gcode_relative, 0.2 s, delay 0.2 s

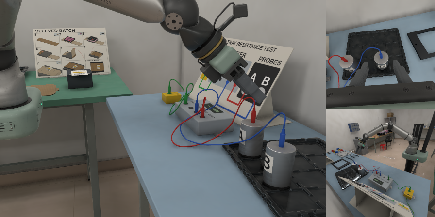R 612 -507 1023, 70 -13 -70, -18 -98 1, 55. Camera 253 -1042 1192, 28 91 -32, 96 -29 0

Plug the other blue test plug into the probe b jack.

M2
